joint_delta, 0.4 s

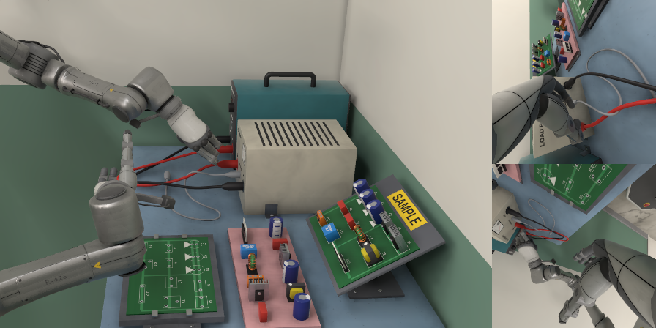R joints 16 13 -14 88 -82 80 -64, 516 19 225, 6 88 47, -26 47 -84, 104, tips 9 -10 133, 25 112 135, 7 113 135, -11 113 131. L joints 27 50 -43 102 27 -46 -21, 703 320 92, 52 39 -76, -49 87 11, 14, tips 16 -30 122, 18 -72 124, 7 -47 79, -11 -44 70. Torso joints 819. Base. Camera 604 -1140 723, 12 91 -40, 99 -11 4

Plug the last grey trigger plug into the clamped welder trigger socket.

R500500500499500500500500i500500500r500500500 L400399578518236346710501t500500500i500500500m500500501r500501501 B500500500
